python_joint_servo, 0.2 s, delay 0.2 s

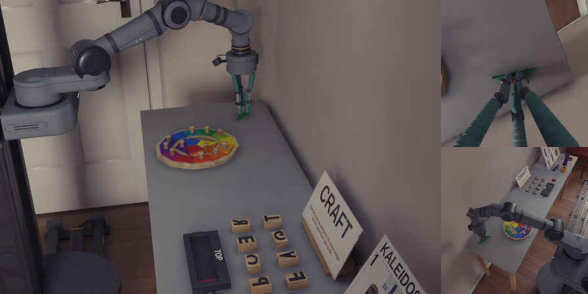R joints -1 -17 63 53 -21 76 -14, 690 150 22, 0 0 -100, -17 99 0, 14. Torso joints 669. Base. Camera 357 -1818 872, 11 89 -44, 99 -15 -4
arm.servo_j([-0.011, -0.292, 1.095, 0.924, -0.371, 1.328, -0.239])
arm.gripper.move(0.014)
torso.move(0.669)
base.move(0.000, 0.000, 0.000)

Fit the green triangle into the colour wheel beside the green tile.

arm.servo_j([-0.012, -0.291, 1.065, 0.920, -0.385, 1.368, -0.311])
arm.gripper.move(0.000)
